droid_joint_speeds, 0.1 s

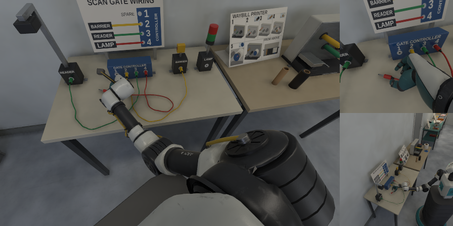R joints 33 -6 70 -19 -46 75, 697 -191 44, 56 42 -72, 60 -80 0, 19, tips 15 23 125, 15 71 126, 7 43 74, -10 40 66, -21 39 59. Torso joints 322. Base. Head -40 52. Camera 75 -51 612, 43 -40 -81, -64 -77 3

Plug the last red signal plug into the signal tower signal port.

[0.16, -0.04, -0.54, -0.22, 0.34, 0.26, 0.80, 0.000, 0.000, 0.000, 0.000, 0.000, 0.000, 0.000, 0.000, 0.000, 0.000, 0.000, 0.000, 0.000, 0.000, 0.000, 0.000, 0.000, 0.000, 0.00, 0.00, 0.00]
